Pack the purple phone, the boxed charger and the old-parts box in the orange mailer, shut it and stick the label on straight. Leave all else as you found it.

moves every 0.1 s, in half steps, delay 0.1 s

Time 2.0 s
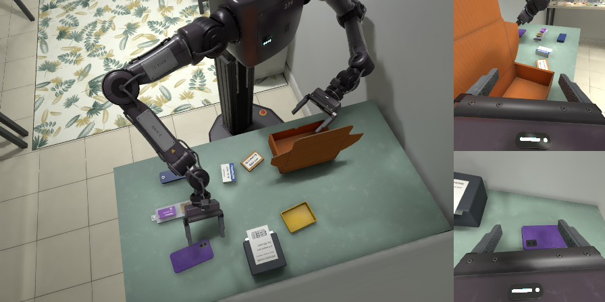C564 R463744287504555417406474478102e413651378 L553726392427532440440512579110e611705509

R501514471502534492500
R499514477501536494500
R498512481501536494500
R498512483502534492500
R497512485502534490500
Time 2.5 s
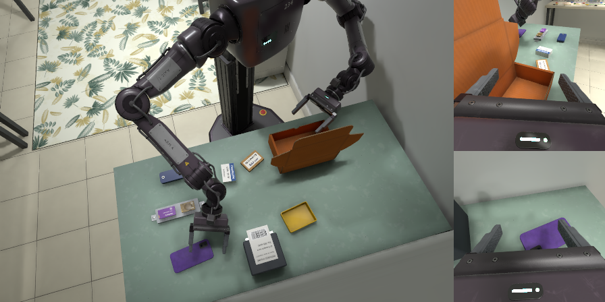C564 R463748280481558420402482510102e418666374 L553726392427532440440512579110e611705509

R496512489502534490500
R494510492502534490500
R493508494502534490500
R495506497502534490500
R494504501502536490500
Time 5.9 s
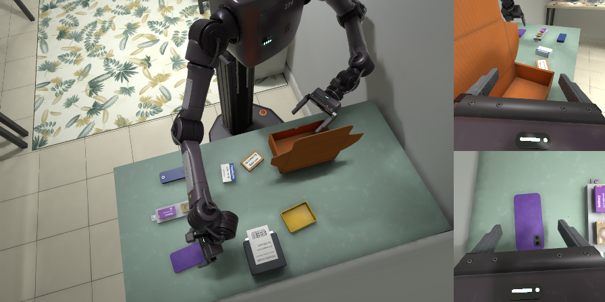C564 R452749282447582479463500593102e450698371 L553726392427532440440512579110e611705509

R480546491
R481542491500500500484
R485532494
R490524500
R494514501498500500500
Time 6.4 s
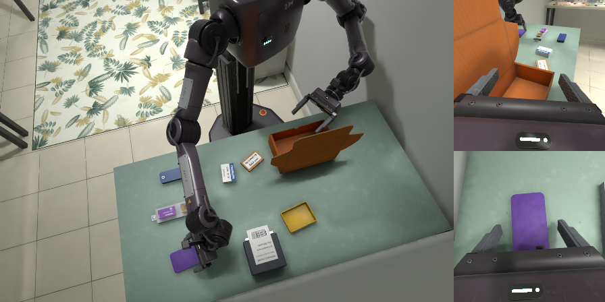C564 R446761279446582479463499593094e447694369 L553726392427532440440512579110e611705509

R496508501
hold
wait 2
R499498504500500500460
R499498504500500500460
R499496504500500500460
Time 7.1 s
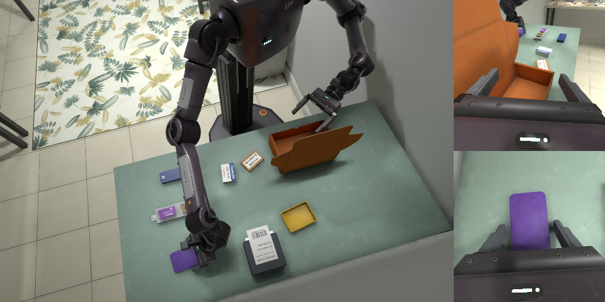C564 R445764279446582479463500593086e447694369 L553726392427532440440512579110e611705509

hold
R501496502500500500460
R501498502500500500490
R501498502500500500490
R501498504500500500490
R501490504 L499500504500498500500
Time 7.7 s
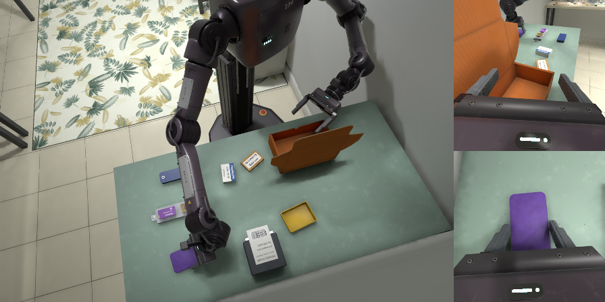C564 R445764279446582479463500593072e447694368 L553726392427532440440512579110e611705509

R499476504 L497504503500494502500
R500466502 L493510502501486504494
R499464504 L490516500501480506500
R501470504 L490520500500474508488
L494522501502468509500
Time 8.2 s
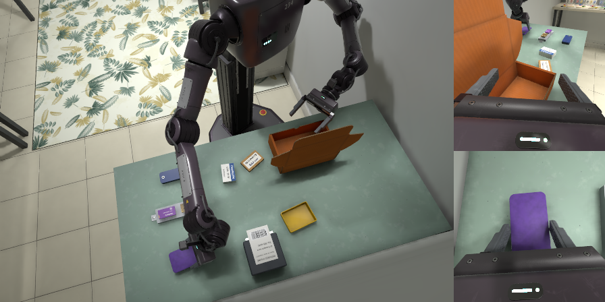C564 R445758279447582479463500593072e446694369 L551729391433529432431509572106e605708515

L500520500504466509492
R501496502 L506516499506466510500
L514514501506466510493
L520512503506466510500
L528510503506466508493
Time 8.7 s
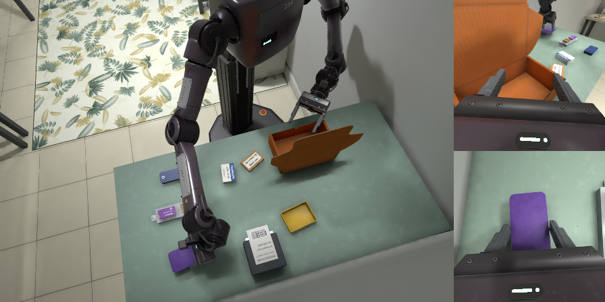C564 R445757279447582479463500593072e447694369 L553735391456528415411499546084e594709526

L536506504507466506500
L544502506509466506492e463502524
L550500508509468506500e466502521
L557500512511468505492
L564498515511466505500
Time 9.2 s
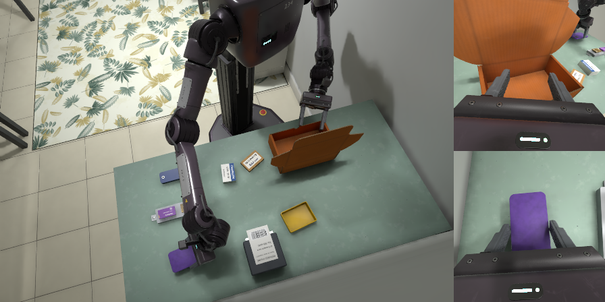C564 R445757279447582479463500593072e447694369 L565736392482534408402491515063e585709533

L572498519512466503493
L576498524513468499500
L581498530515468497500
L586502537515468495500e491492512
L583504540514472493500e490492514
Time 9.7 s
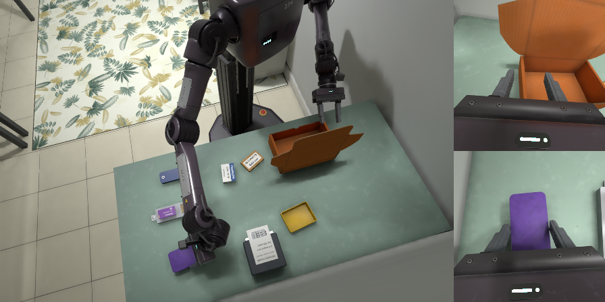C564 R445757279447582479463500593072e447694369 L586736398511546412402491483054e583706538

L574508542514474493500
L559508539512480493500
L538506530508486494500
L521504517
L508502508502498499500
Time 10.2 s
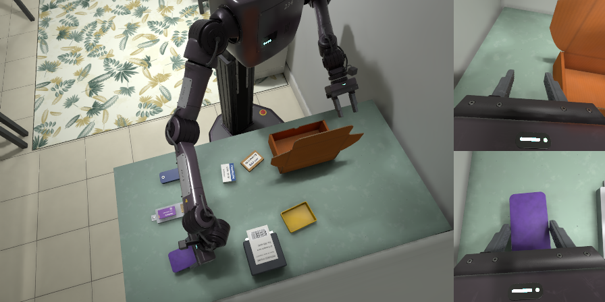C564 R445757279447582479463500593072e447694369 L602738407530553421407499464054e582704541

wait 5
L499498504
hold
L501500504
hold
hold
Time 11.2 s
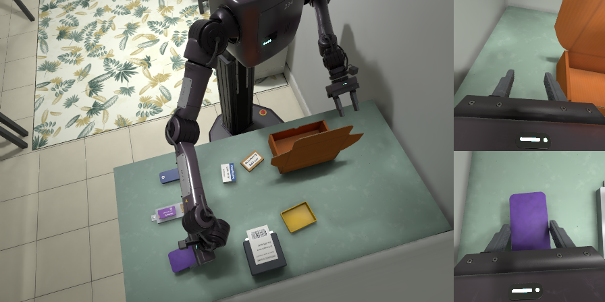C564 R445757279447582479463500593072e447694369 L602738408531554421407500464054e583703541

L499498504
R499488504e500490498 L499490504e495494497
R499472504e500474498 L500476502e495480497
R501456504e500460498 L500462502e499466496
R501448504e502456499 L501452502e503460497
R501444502e502456499 L501446504e504458499
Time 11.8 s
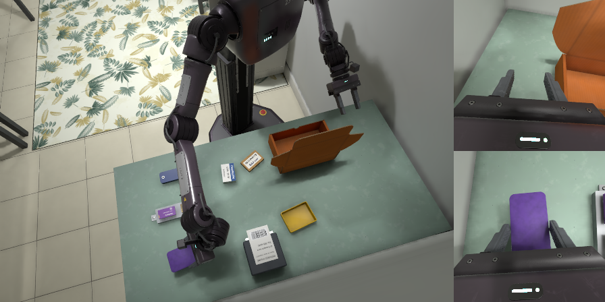C564 R445750279447582479463500593072e446686369 L602732407531554421407500464054e582696541

R501448502e502458499 L501450504e502460499
R501454502e500458498 L500456502e501462496
R501458504e500458498 L500460502e501462496
R499458504e500458498 L501460502e500462498
R499462504e500458498 L501464504e499462498
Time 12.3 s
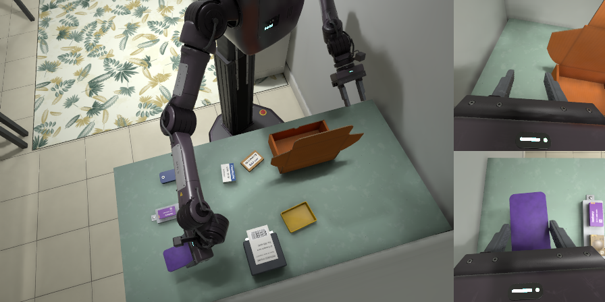C564 R445739279447582479463500593072e447677369 L602720407531554421407500464054e582687541

R501472504e502462499 L501476504e497468497
Le499484496
L500498502
hold
hold
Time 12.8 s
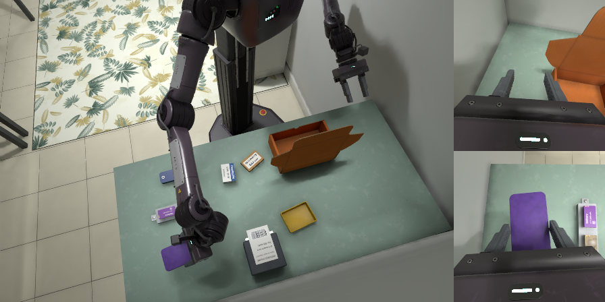C564 R445734279446582479463500593072e447670369 L602715407531554421407500464054e582680541

hold
B498499499
B490495492
B477489480
B464483469
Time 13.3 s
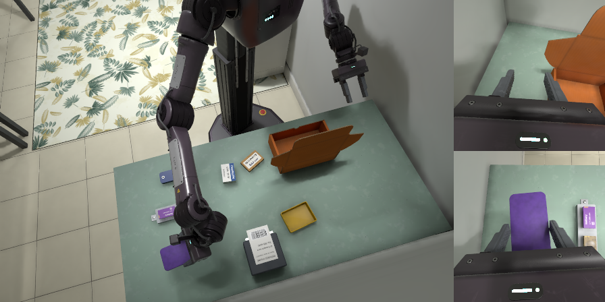C564 R443734280446582480464499593072e444670370 L601715407530554421407500465054e581680542

R486496507 B455478461
B451476458
B452478460
B459481466
B471486475
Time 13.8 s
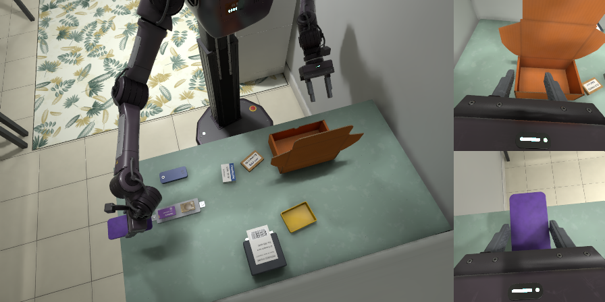C564 R386734308444582488479500598072e401670398 L562714409518553417402500480054e565680544

B485493486
hold
hold
L504502498
hold
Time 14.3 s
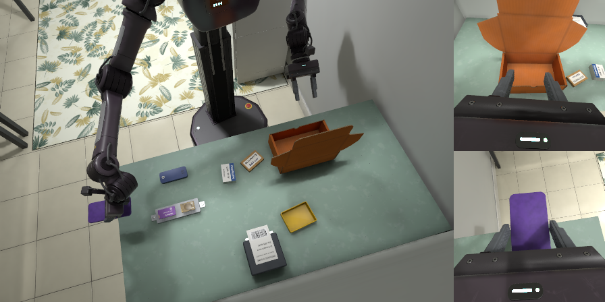C564 R377734314443582490482499598072e396670402 L557715409514554417401500483054e563680544

hold
hold
hold
hold
hold
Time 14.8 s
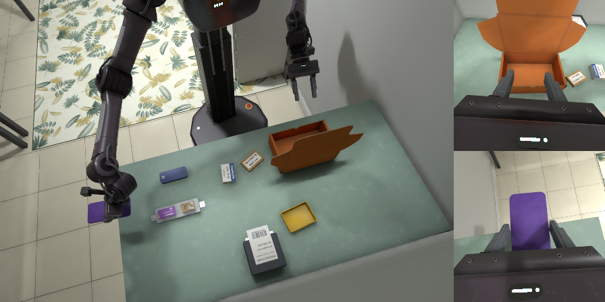C564 R376734315444582490482500598072e395670402 L555714410514554417401500483054e563680545

hold
R504496504500496500500
R508496506500490500500
R516496507500482500500
R524496507500474498500
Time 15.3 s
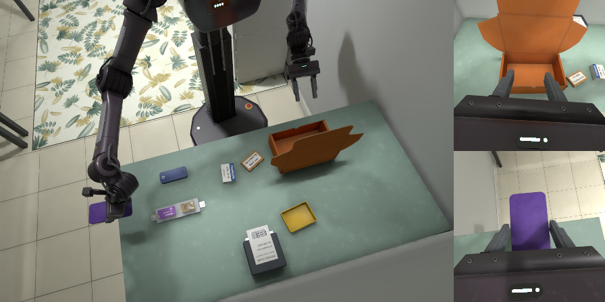C564 R378734315444582487477499597072e394671404 L556715409514554417401500483054e563680545

R530496507500468498500
R534496509500466498500
R538496513500464498500
R537494517502464500500
R541494519502464500500
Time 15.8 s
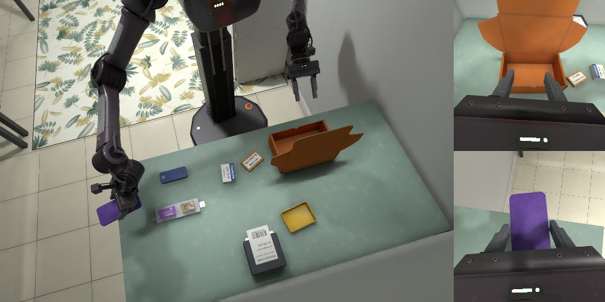C564 R386733317452583471447500585072e386670411 L556715409514554417401500483054e563680544

R545494522500464498500
R547494524500464498500
R549494528500464498500
R551492530500464498500
R555492532500466498500
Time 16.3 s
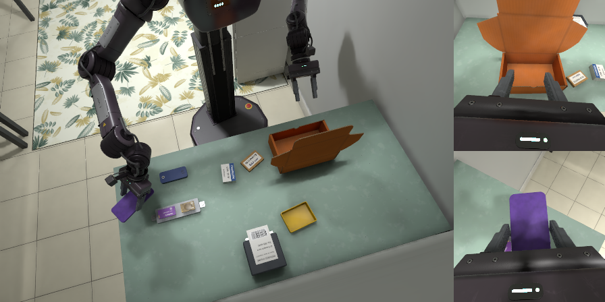C564 R399733323466583457421500562072e377665417 L556715409514554417401500483054e563680544

R557492534500466498500
R559492536500464498500
R561492538500464498500
R563492540498464498500e480474513
R567490542498464498500
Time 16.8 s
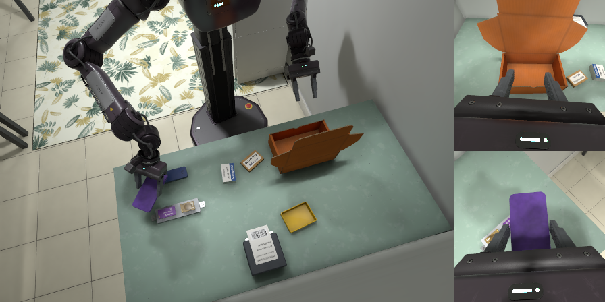C564 R414731331482584449406501535072e371658420 L556715409514554417401500483054e563680544

R569490544500464498500
R569490544500464498500
R572492546498464498500
R574492547498464498500
R576492551500464498500
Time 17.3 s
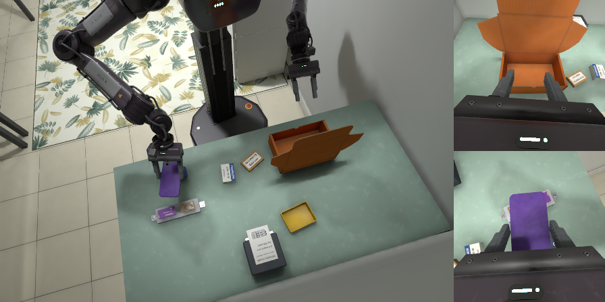C564 R433729343502583445400503501072e367652421 L556715409514554417401500483054e563680544

R576490549498464498500
R580492549498464498500
R582494551500464498500
R584494551498464498500
R584494549498464498500
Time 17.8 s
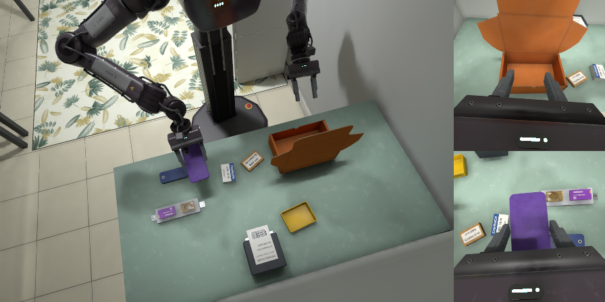C564 R455728356522583449406504466072e369655421 L556715409514554417401500483054e563680544

R586494549498464498500
R588496547498464500500
R590498547498464500500
R591498545498466498500e548558494
R591500543500466498500
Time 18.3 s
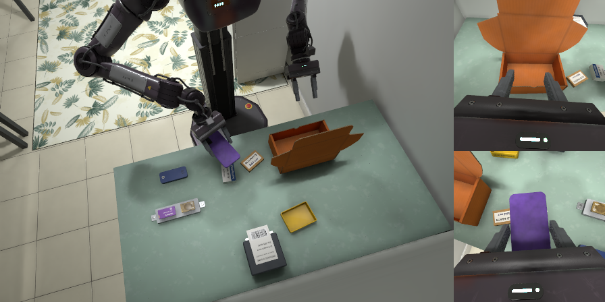C564 R482728370540582459425504433072e380671420 L556715409514554417401500483054e563681544

R593502541500464500500
R595502539498464500500
R595506535498464500500
R595508531498464500500
R597508527498464498500
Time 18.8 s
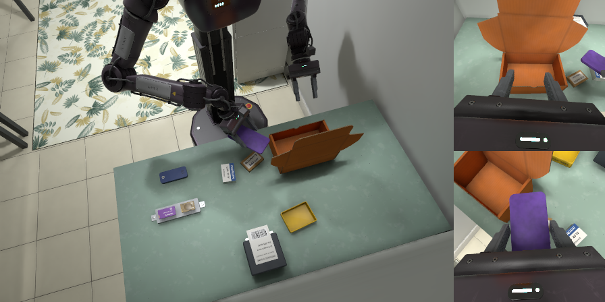C564 R508729380552582474452503412072e399683413 L556715409514554417401500483054e563681544

R597510523498464500500e587524477
R598514515498464500500e595518477
R600516511498464500500
R598520503498466500500
R594522497498466500500
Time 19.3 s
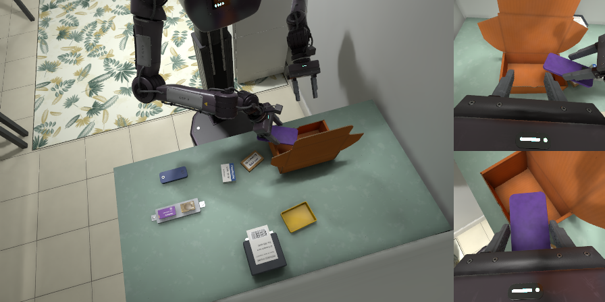C564 R536734385558581493486501401072e425686406 L556715409514554417401500483054e563680544

R586522491498468500500
R576520489498474502500
R552514490500482500500
R530506493500490500500
R510502496500496500500
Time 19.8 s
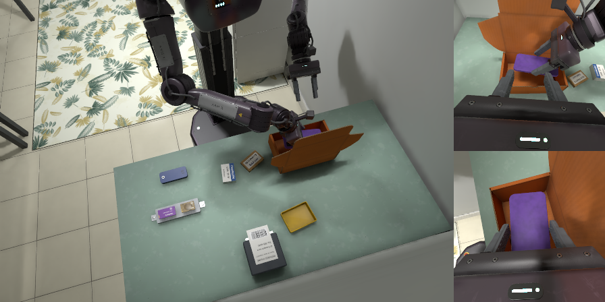C564 R557740382557582506511500401072e446680401 L556715410514554417401500483054e563680545

hold
hold
hold
hold
hold
R496498500
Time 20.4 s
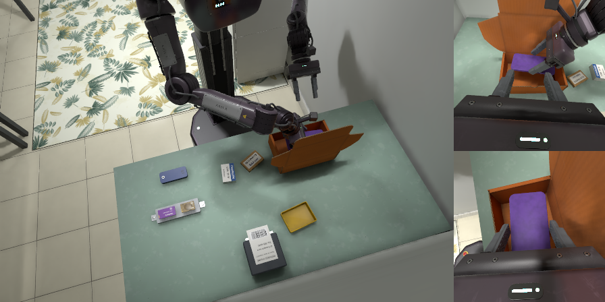C564 R558740382557582507512500401072e447680401 L556715410514554417401500483054e563680545

R494498500
R494498500
hold
hold
R496510500
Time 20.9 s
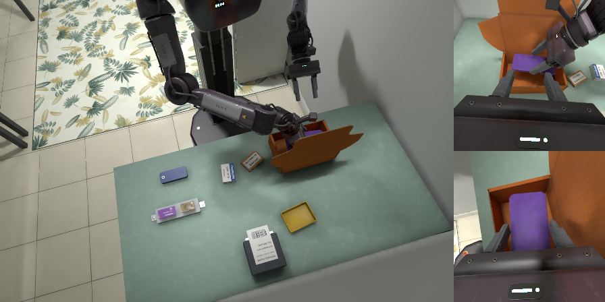C564 R558740382557582507512500401072e447680401 L556715410514554417401500483054e563680545

R496524500
R496544502
R496560502e511512516
R496568502e517512519
R496564500
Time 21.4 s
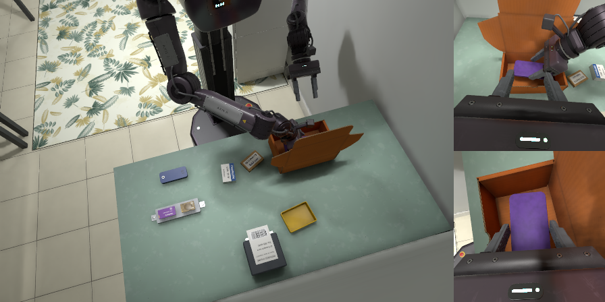C564 R557754381557582507512501401072e449682404 L556715410514554417401500483054e563680545

R498550500
R498534502
R498518502e510494496
R496508500498500500514e506490492
hold
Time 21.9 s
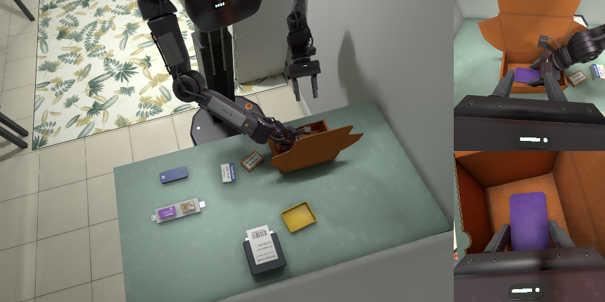C564 R558763382557582507512500401072e452682405 L556715410514554417401500483054e563680545

R494504500500500500500
hold
hold
hold
hold
R498486502
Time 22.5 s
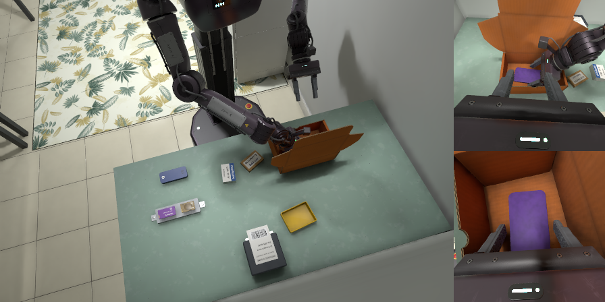C564 R557764381557582507512500401086e452681405 L556715410514554417401500483054e563680545

R498472500
R494454500
R490438502500502498500
R476430501498510498500
R458432501496516496500
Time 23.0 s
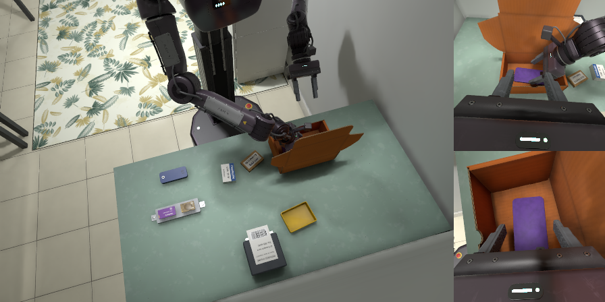C564 R556752381558582505510499400086e444681402 L556715410514554417401500483054e563680545

R440440500496524492500
R428448498494530490500e399520521
R426460496494534488500
R428468496496536488500
R432476496498536490500
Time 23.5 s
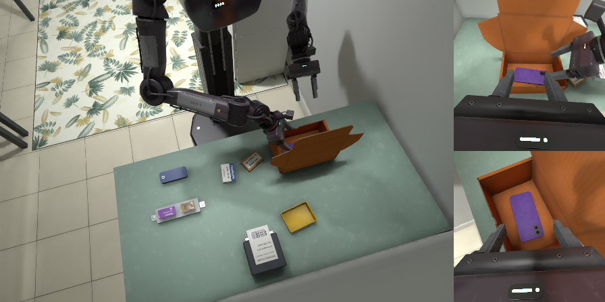C564 R541739381563577488486495401086e422685406 L556715410514554417401500483054e563680545

R438484494498536490500
R442492494498534490500
R444500494500534490500
R448508490502536492500
R452512490504536492500
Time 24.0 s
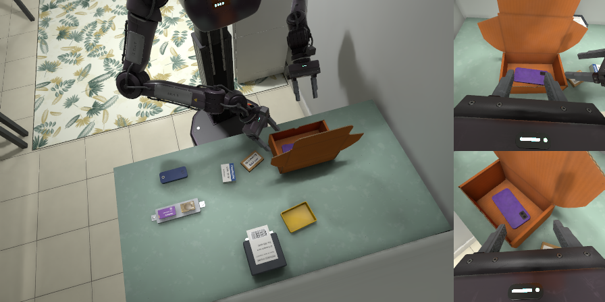C564 R522735378561571464451498413086e400684415 L556715410514554417401500483054e563680544

R454518488504536494500
R456524489504536496500
R456526487506536496500
R456528485508536498500e497512524
R457530483510536500500
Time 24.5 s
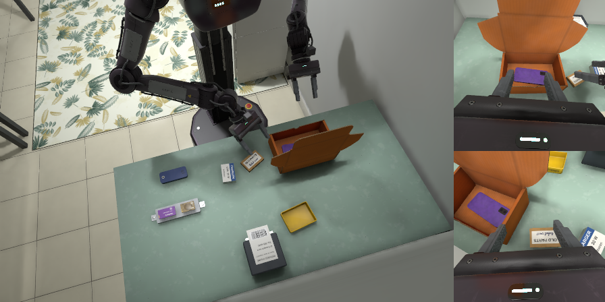C564 R510742375549571449424505435086e396685421 L556715410514554417401500483054e563680544

R457528481512534500500
R453524478512534504500
R447520478512534506500
R441510474514532508500
R435504474516530513500
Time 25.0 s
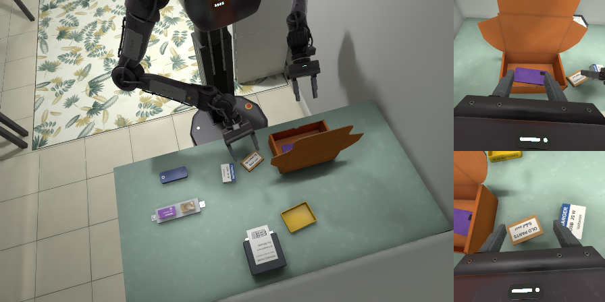C564 R498748369530577444408509462086e396687424 L556715409514554417401500483054e563680544

R435494474514528512500e505516530
R439488478512524512497e509520534
R452486484510518510500
R468488489506512508500
R484494495
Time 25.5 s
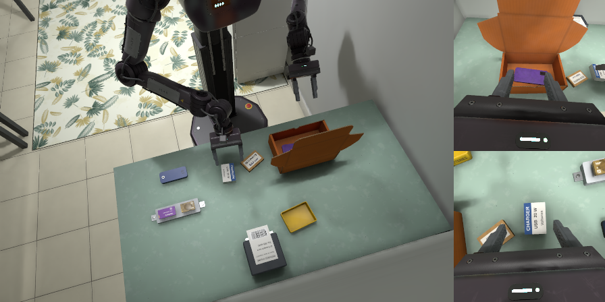C564 R481747362507586450401501487083e398692433 L556715410514554417401500483054e563681544

hold
hold
hold
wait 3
R500508498
R500518494
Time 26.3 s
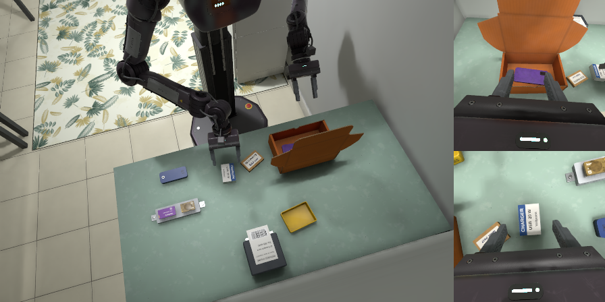C564 R480747362506587450401500488083e398692432 L556715410514554417401500483054e563681544

R500534488
R501548484500500500491
R501548482
R501544484500500500484
R500536488
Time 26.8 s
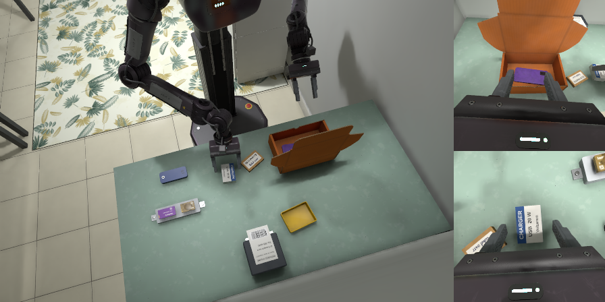C564 R480758357505587450401499488082e401692429 L556715409514554417401500483054e563681544

R500528492
R500518496
R500510498
hold
hold
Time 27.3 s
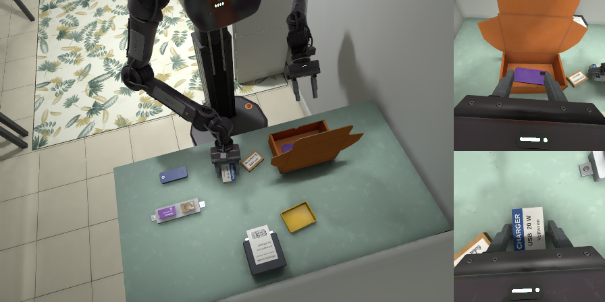C564 R480764355505587450401500488067e403692427 L556715409514554417401500483054e563680544

hold
R498498500500500500493
hold
hold
R500500502
hold
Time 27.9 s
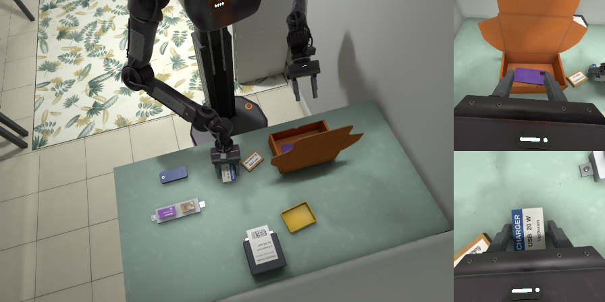C564 R480764355505587450401500488060e403692427 L556715409514554417401500483054e563680544

R500498502500500500493
hold
R498498502500500498493
hold
hold
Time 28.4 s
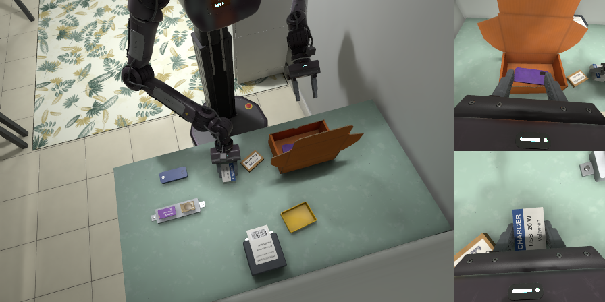C564 R480764355506587451401500488051e402692428 L556715409514554417401500483054e563681544

hold
R500500500500500500493
R500496500498500500504 L504502498500502500500
R500488502 L510508488500506500500
R504474504500498500500e502502508 L527518475502512500500
R514460506502494500500 L543526459504520500500
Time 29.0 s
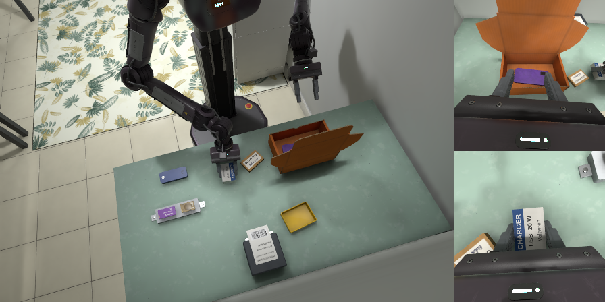C564 R481761355506586450401500488051e402692428 L559717406510554417401500488054e567680542

R534452515500488500500 L562528450504526498500
R555446526500480500500 L576524446506532498500
R571444536500472500500 L580514451506534498500
R581446545500468500500 L577506459506532498500e552490428
R586450551502468500500 L561502470506526498500
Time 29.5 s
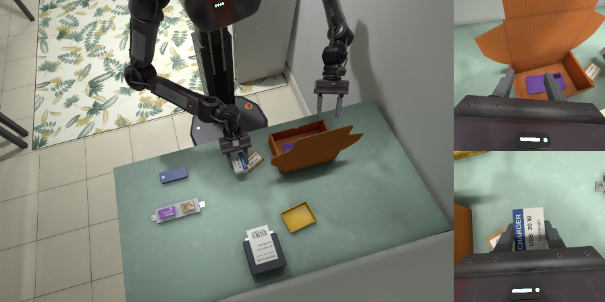C564 R497747363516587453406500467051e406694428 L579723392488559420401502517054e583678524

R586452553502468500500 L539500481504518500500
R588458553500466500500e554516504 L518500491502510500500
R590464551500466498500 L504498496
R594470547500466498500 L498498500
R599478539500466498500
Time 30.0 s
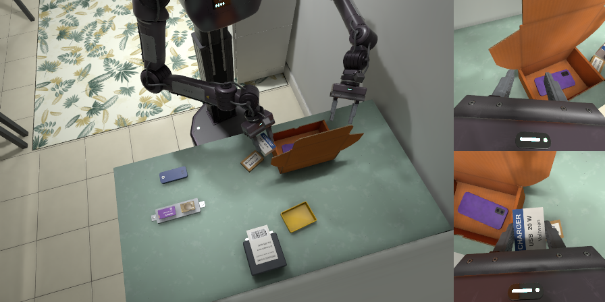C564 R523737377530587461421500439051e421697428 L585723389480560422403501525054e587677517

R601488529500466500500
R603498517500466500500
R600508505500468498500e583488481
R590516493500472498500e577482479
R570516488498478498500e563480478
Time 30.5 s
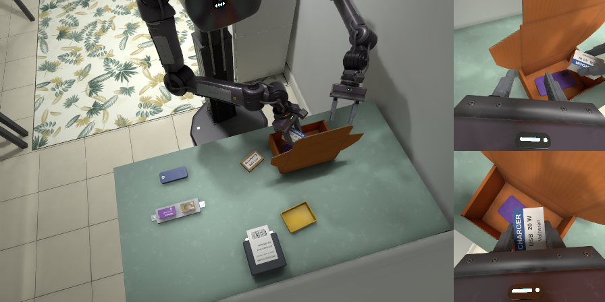C564 R551738380541587472443500418051e444695422 L585723389481560422403501525054e587677517

R544512489498486498500
R520508493500492498500
hold
hold
hold
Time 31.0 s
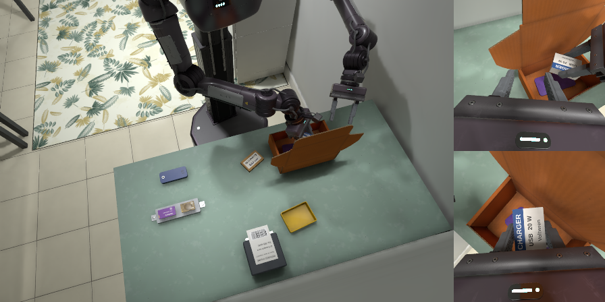C564 R558740378543587475450500413051e449693420 L585723389481560422403501525054e587677517

hold
hold
R498498500
L494498500
hold
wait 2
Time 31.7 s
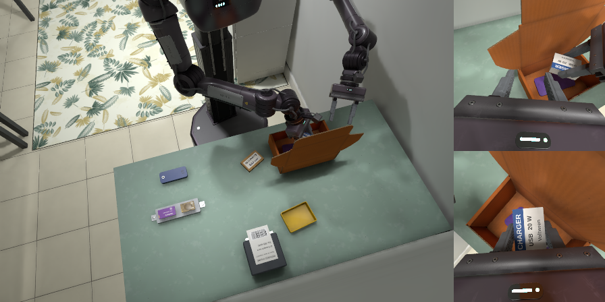C564 R558740378543587475450500414051e449693420 L585723389481560422403501525054e587677517

R498508502
R498522502
R498542500
R498558500
R496564500
